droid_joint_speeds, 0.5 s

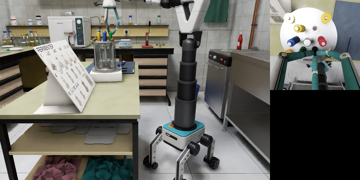R joints 105 58 -99 100 -82 92 16, 493 -257 1114, -1 0 -100, -90 -43 0, 8, tips 0 -10 199, 9 6 199, -9 5 199. Torso joints 451. Base. Camera 1223 870 1157, -61 -74 -30, -77 64 0

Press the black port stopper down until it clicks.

[-0.04, 0.00, -0.01, 0.00, -0.03, -0.04, 0.00, 0.96, 0.000, -0.006, 0.002, 0.005, 0.001, 0.002, -0.005, 0.003, 0.004, 0.000, 0.000, 0.000, 0.000]
